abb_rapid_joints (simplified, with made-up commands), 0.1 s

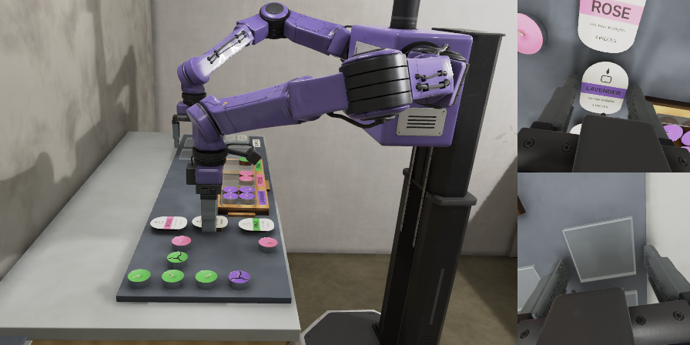R joints 111 34 48 87 -49 -74 -26, 557 -212 51, 0 0 -100, 100 -4 0, 94. L joints 99 53 64 101 -64 -84 69, 503 248 34, 0 0 -100, -5 -100 0, 63. Torso joints 738. Base. Camera 493 1081 454, -10 -93 -36, -100 9 4
T_ROB_R: MoveAbsJ [110.7,34.3,48.1,87.2,-48.7,-73.6,-25.6], v10, fine, tool0;
T_ROB_R: g_MoveTo 94.0;
T_ROB_L: MoveAbsJ [99.1,52.5,64.2,101.2,-63.6,-83.9,68.6], v10, fine, tool0;
T_ROB_L: g_MoveTo 63.4;
Set_torso [737.9];
Set_base [0.0,0.0,0.0];

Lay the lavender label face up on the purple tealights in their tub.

T_ROB_R: MoveAbsJ [110.7,34.3,48.1,87.2,-48.6,-73.6,-25.6], v10, fine, tool0;
T_ROB_L: MoveAbsJ [99.0,52.5,64.2,101.1,-63.5,-83.9,68.5], v10, fine, tool0;
T_ROB_L: g_MoveTo 55.4;
